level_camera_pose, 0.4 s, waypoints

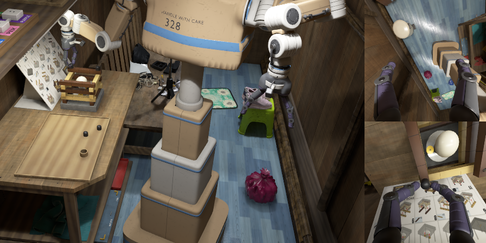R -496 933 1783, 1 100 0, -32 0 -95, 23, tips 0 -20 145, 0 20 146. L 307 646 971, 0 100 0, -92 0 39, 126, tips 0 75 146, 0 -74 147. Base. Camera 1113, 4 57 82, 100 -7 0
R376733696501600500468500405023t500500500i500500500 L577661493500600500408500539126t500500500i500500500 B500500500

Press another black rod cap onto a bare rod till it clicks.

R377728693501600500468500405028t500497500i500502500
